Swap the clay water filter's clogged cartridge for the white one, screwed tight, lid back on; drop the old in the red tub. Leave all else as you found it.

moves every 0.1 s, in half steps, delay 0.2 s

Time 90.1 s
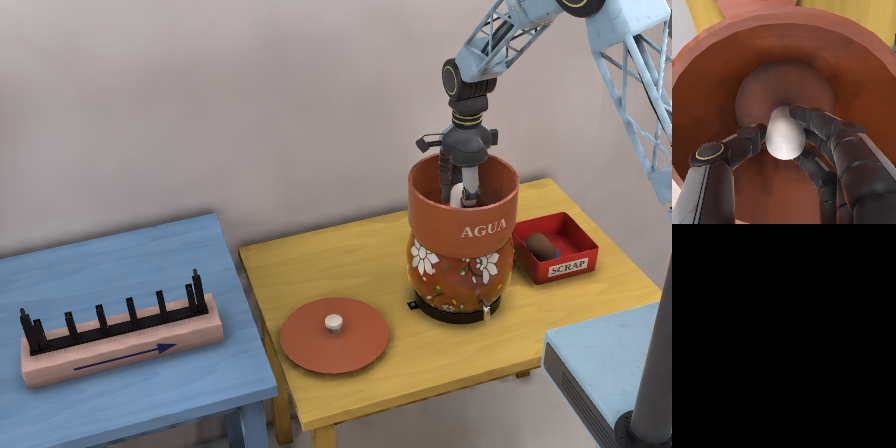C535 R554746621499600500506500600044t500467677i530515679m500535679r470513678e584598542

R498498500500602500500
R498498500500602500500
R498498502500602500500
R498498502500600500500
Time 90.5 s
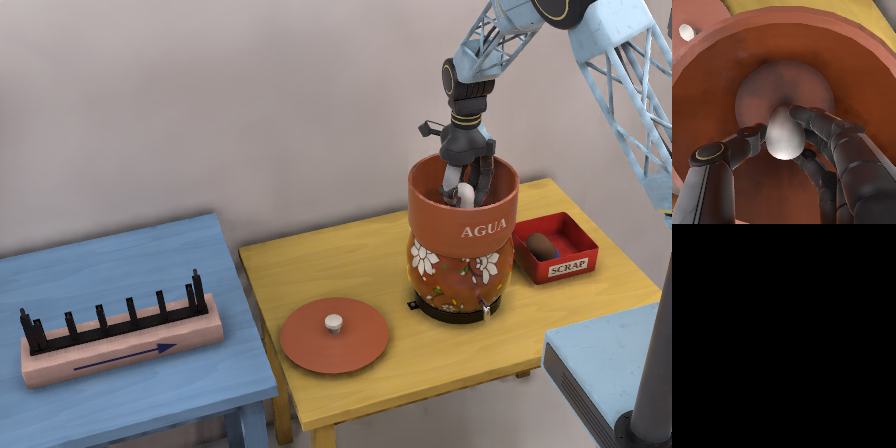C535 R554746621500600500571500570044t500467677i530515679m500535679r470513678e576600537

R498498502500600500500e451520478
R498498502500602500500
R498498502500598500500
R498498502500574500500
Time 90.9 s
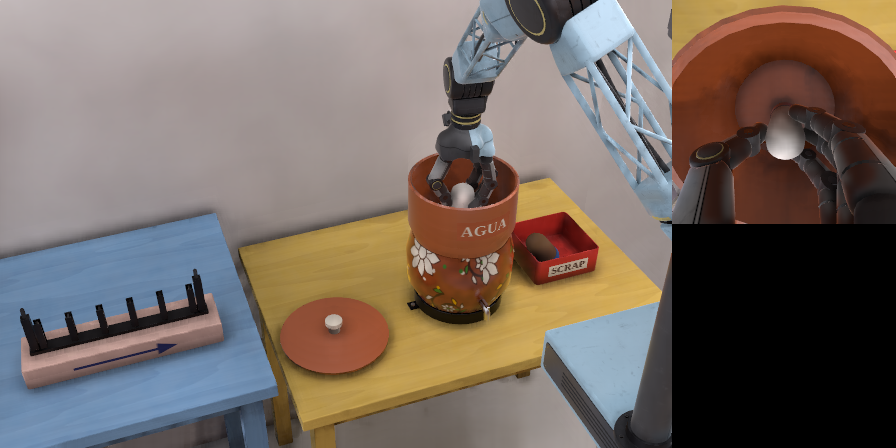C535 R554746621500600500599500514044t500467677i530515679m500535679r470513678e569603534

R498498502500548500500
R500498502500532500500
R500498502500528500500
R500498502500528500500
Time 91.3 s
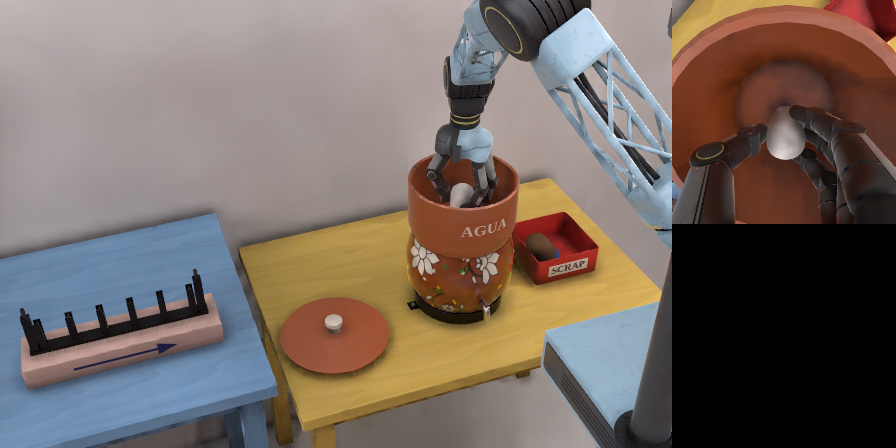C535 R554747622500600500591500458044t500468677i530515679m500535679r470513679e562607530

R498498502500528502500
R500498502500528502500
R500498502500528500500
R500498502502522500500
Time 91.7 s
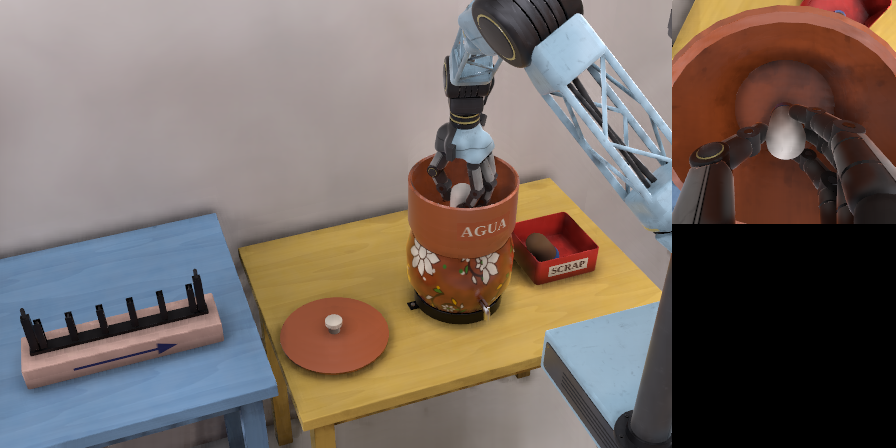C535 R554747622500600500582500443044t500468677i530515679m500535679r470514679e560608530

R500498502502516500500
R500500500500498500500t500528490m500483496r500485494
hold
hold
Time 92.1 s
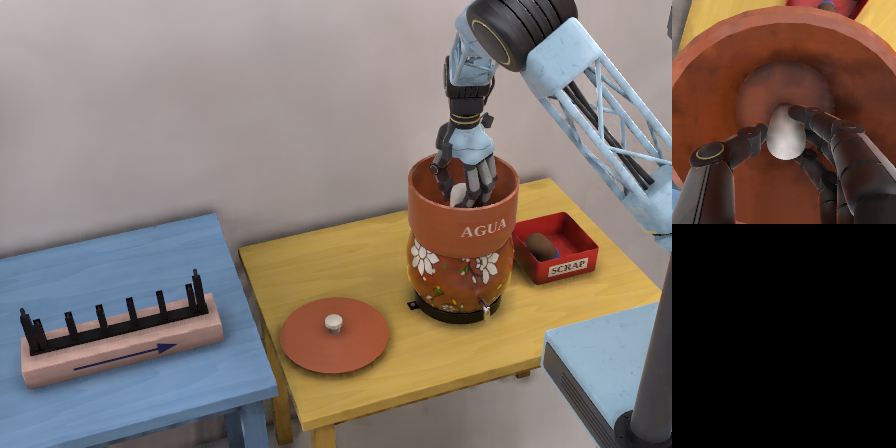C535 R554747622501600500573500432044t500468677i530513679m500535679r470514679e558609529

R500500500500500500500
hold
Rt500520494i500490496m500488497r500489496
R500498500t500506499i500497499m500496500r500497499
R500498500502500502500t500499500i500501500m500501500r500501500
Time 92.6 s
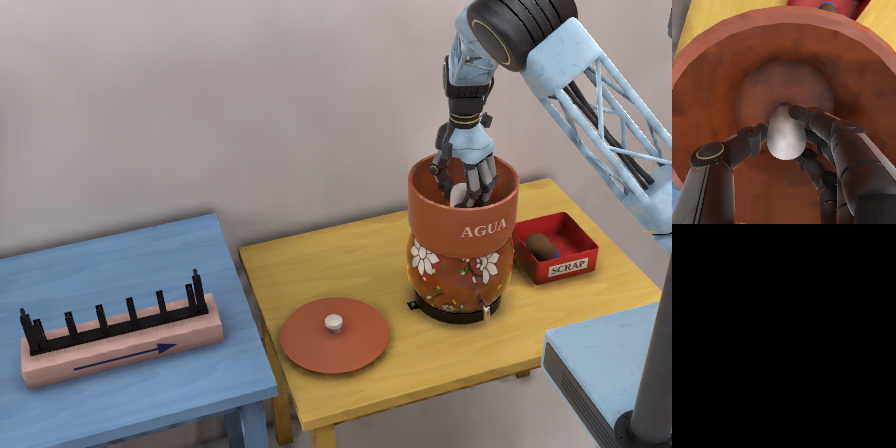C535 R554747622501600500575499434044t500468677i530514679m500535679r470514679e558609529

R500496500
Rt500499500i500501500
R500496500t500499500m500500499r500501500
R502488498500496500500t500497499i500503499m500503499r500503499
R502466498500486500500t500494499i500509499m500506499r500509499
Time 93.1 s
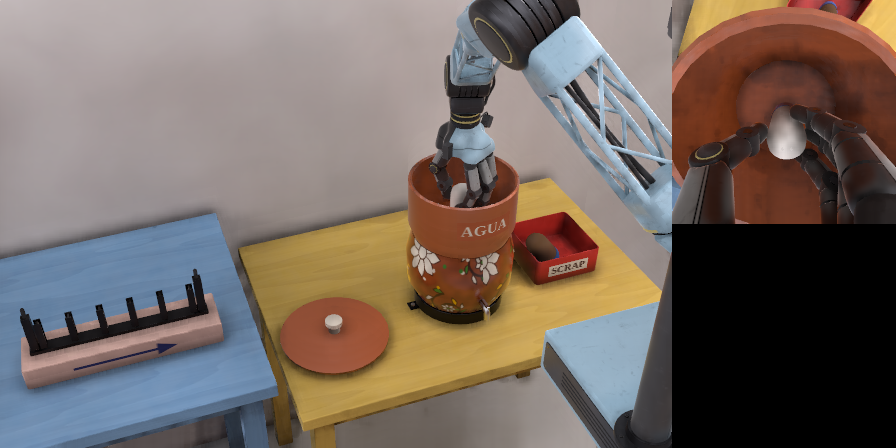C535 R554746622500600500575500434048t500466677i530516679m500538679r470516679e559609529

R502440498500476500500t500492499i500511498m500509500r500512498
R500424500500468500500t500491499i500521498m500509500r500522498
R500420500498466498500t500490499i500520499m500510499r500521499
R500424500498466498500t500491499i500517500m500508499r500516500
